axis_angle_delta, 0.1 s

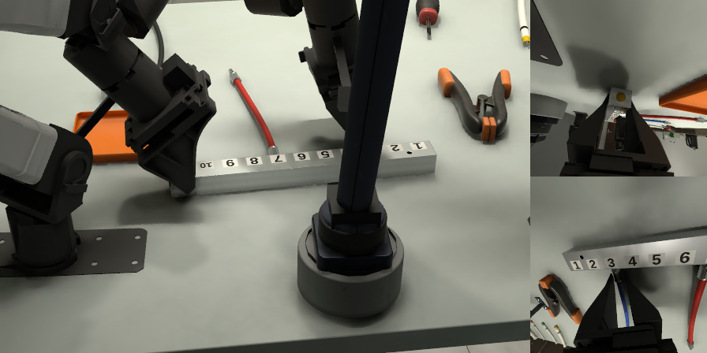R 223 -42 22, 3 -22 -97, -12 97 -22, 18. L 165 165 17, 8 -62 -78, 99 11 1, 30. Camera -638 103 578, 82 -3 -58, -4 -100 -1

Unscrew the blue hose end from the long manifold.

right position: -0.2 0.2 -0.1; rotation: -0.99 -0.13 0.06 12.4
left position: 0.0 0.0 0.0; gripper: 2.0
